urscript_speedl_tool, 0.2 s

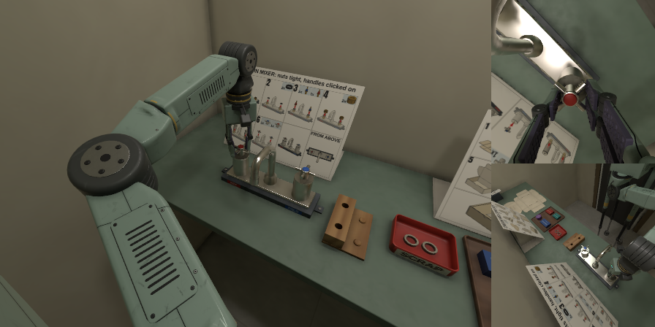R -18 397 557, 0 100 0, -97 0 -24, 36. Base. Head 31 40. Camera 523, 0 64 77, 100 0 0

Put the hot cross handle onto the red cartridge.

speedl(in_tool([0.000, 0.000, 0.000, 0.00, 0.00, 0.00]), a=5)
rq_move(139)
set_base([0.000, 0.000, 0.00])
set_head([0.00, 0.00])
